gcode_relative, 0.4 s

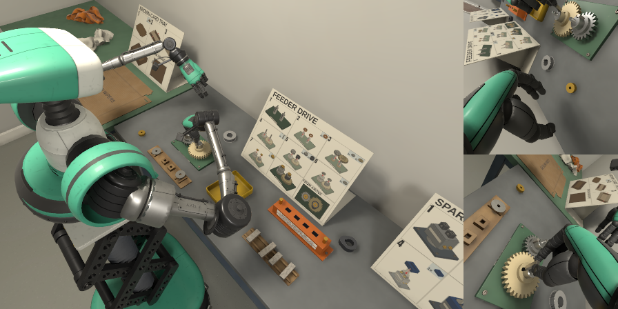R 395 40 101, 14 6 -99, 0 100 6, 0, tips 15 37 124, 16 55 126, 7 45 63, -10 43 56, -22 42 51. L 563 227 144, 43 0 -90, 16 98 8, 52, tips 15 -13 124, 24 -80 125, 6 -80 126, -10 -40 66, -21 -39 60. Base. Camera -30 -687 938, 43 51 -75, 76 -65 0

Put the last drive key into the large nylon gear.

T1 G91 G1 X2.4 Y0.7 Z-1.2 A0.0 B0.1 C-1.5 S0.2
T2 G91 G1 X0.0 Y0.0 Z0.0 A0.0 B0.0 C0.0 S51.8
